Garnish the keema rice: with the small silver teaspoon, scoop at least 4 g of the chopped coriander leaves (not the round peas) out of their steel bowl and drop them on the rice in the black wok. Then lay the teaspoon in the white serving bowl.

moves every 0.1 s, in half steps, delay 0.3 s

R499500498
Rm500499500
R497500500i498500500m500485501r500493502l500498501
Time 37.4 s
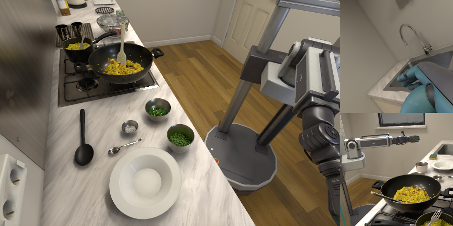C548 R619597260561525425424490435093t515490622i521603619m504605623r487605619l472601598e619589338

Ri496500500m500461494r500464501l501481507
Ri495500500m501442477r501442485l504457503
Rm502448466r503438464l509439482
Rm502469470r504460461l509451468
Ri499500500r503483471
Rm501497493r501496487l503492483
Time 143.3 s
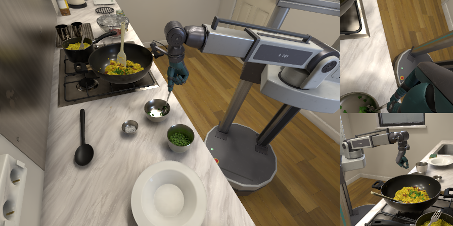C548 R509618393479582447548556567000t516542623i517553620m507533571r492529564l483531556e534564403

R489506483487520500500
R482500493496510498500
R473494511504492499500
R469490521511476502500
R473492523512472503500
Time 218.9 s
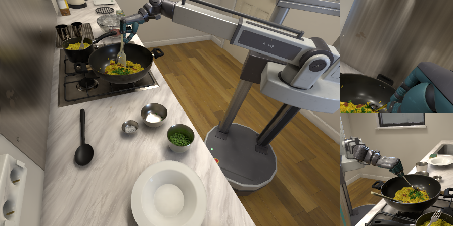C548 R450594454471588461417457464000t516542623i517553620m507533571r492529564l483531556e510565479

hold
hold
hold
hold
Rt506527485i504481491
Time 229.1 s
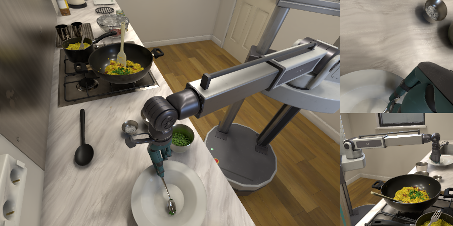C548 R501631306527574438471568568000t515541623i518555621m507533571r492529564l483531556e519577333

Rt501498500i500502501l501500500
Rt501494500i499506501m500500504r500500503l500500503
Rt501492500i498507501m500502508r500501507l500500505
Rt501495500i499504501m500502511r500501505l500501510
Rt500499500i499501500m499502510l500500506
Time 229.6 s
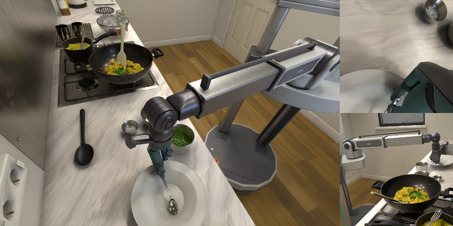C548 R501632305527574438471567568000t514538622i517559622m507533572r492529565l483531557e520577333

R500498500m499502507r499501507l500501505
R500496500t500500499i499502500m500502504r499501507l500502504
R496494505r499500505l500502504
R494494515t500497500i499502501m500500502r500501503l500501505
R492492519m500500501
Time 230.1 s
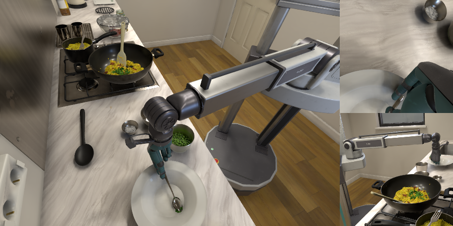C548 R501631306527574438471567568001t515534622i516563622m506536585r492530575l482532566e520576333

R492490519t500495500i499504500l500500501
R492480516l500500501
R492468516t500499500i500501500
R491450522t500497500i500503500
R488436527t500499500i500501500
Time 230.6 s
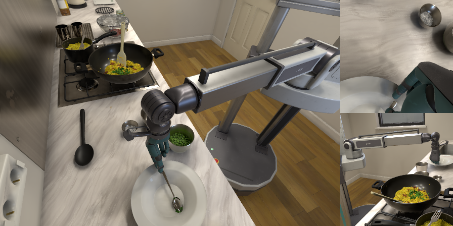C548 R498628310527574438471567568007t515529622i515566623m506536587r492531578l482533570e518573337

R487428530t501495500i500504500
R486428528t501498500i500502500
R486428528t500495500i500505500
R486428528t500498500i500502500
R490440523t500495500i500505500
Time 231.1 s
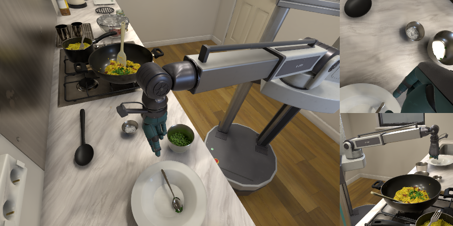C548 R496613317527574438471567568012t515526622i515569623m506536587r492531578l482532570e516562342

R493456518t500493500i500507500
R496474508t500492500i500508500
R498492501
hold
hold
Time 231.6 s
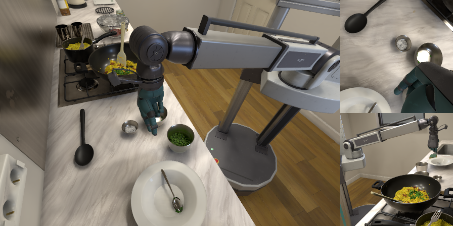C548 R493597324527574438471567568022t515519622i515576623m506536587r492531578l482532570e513547348

hold
hold
hold
hold
hold
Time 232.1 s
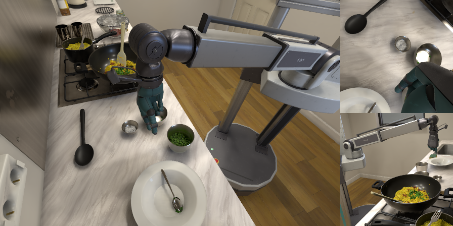C548 R492596324527574438471567568028t515515622i515580623m506536587r492531578l482532570e512546348

hold
hold
hold
hold
hold
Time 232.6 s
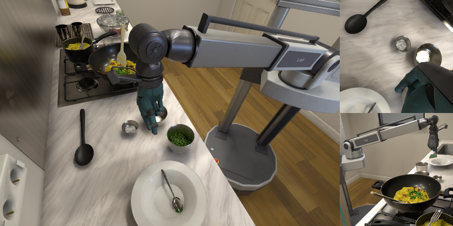C548 R492597324527574438471567568028t515515622i515580623m506536587r492531578l482532570e512546348

done
